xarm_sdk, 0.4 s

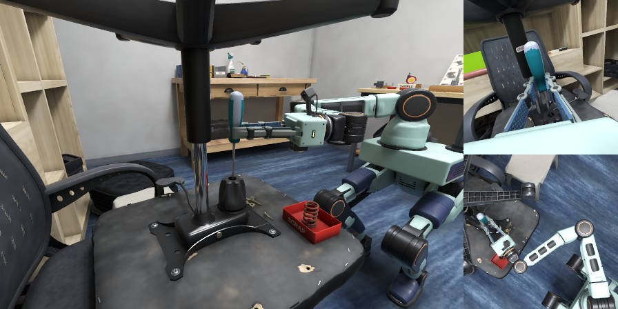R 698 -27 774, 95 -30 1, -30 -95 2, 21. Base. Camera 942 390 886, -45 -83 -33, -88 47 0
arm.set_servo_cartesian([697.8, -27.1, 773.6, 74.5, -88.8, 88.2])
arm.set_gripper_position(131)
base.move(0.0, 0.0, 0.0)

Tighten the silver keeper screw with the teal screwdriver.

arm.set_servo_cartesian([699.3, -23.5, 779.3, 52.9, -89.1, 98.4])
arm.set_gripper_position(0)
base.move(-0.1, 0.0, 0.0)
